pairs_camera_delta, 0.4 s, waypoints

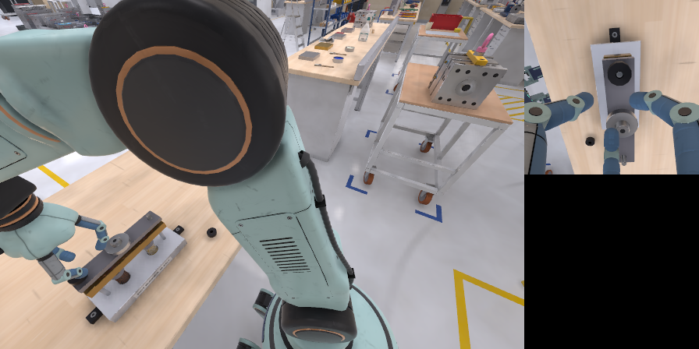R -364 168 408, 0 71 70, -43 -63 65, 45, tips 0 -31 147, 27 15 146, -27 15 147. Base. Head -66 45. Camera 1467, 0 -71 -70

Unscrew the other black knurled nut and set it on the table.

position x=-26 y=+18 z=-13 rotation rx=-0.6 ry=+7.3 rz=+7.9 grip=-1 index index_x=+0 index_y=+0 index_z=-1 middle middle_x=+0 middle_y=+0 middle_z=+0 | base forward=+0 left=+0 turn_left=+0.0
